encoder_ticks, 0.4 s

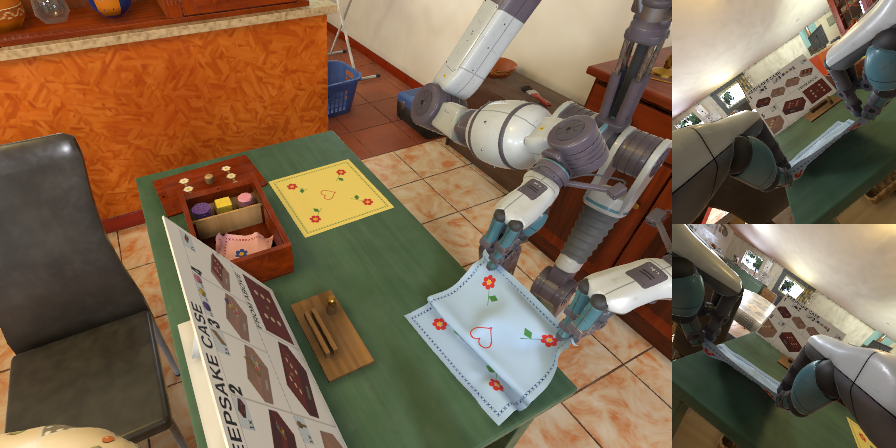R joints 33 17 -69 121 -25 -95 67, 495 105 115, 32 -2 -95, 95 -4 32, 0, tips 21 50 154, 25 66 156, 9 56 79. L joints -1 56 -14 126 23 -39 31, 528 278 113, 30 -11 -95, -90 30 -32, 0, tips 20 -46 155, 25 -65 155, 9 -56 78. Torso joints 553. Base. Camera 1061 368 695, -44 -60 -67, -81 59 0
2427,2241,1267,3421,1761,973,2816,0,21,50,154,25,66,156,9,56,79,2034,2680,1884,3484,2306,1608,2395,0,20,-46,155,25,-65,155,9,-56,78,553,0,0,2048

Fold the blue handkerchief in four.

2370,2241,1216,3421,1709,965,2854,0,22,62,150,27,56,152,9,56,79,1902,2681,1928,3499,2249,1654,2410,1,22,-64,150,27,-53,151,9,-56,79,553,0,0,2048
